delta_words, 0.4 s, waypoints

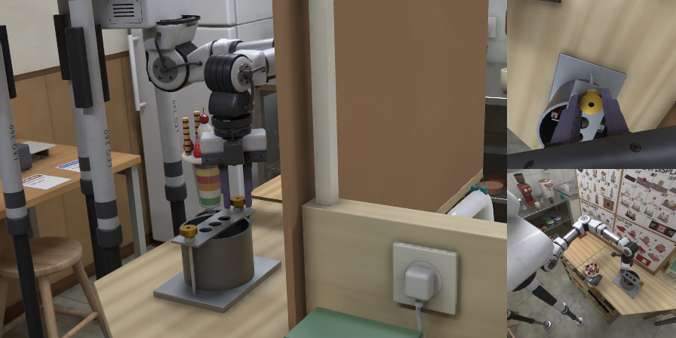R -53 427 1211, 0 100 1, 100 0 1, 26. Base. Camera 551, -2 29 96, 100 6 0

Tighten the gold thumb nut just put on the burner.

R down 1 away 1 cw 50 tipleft 1 close 26 B500500500
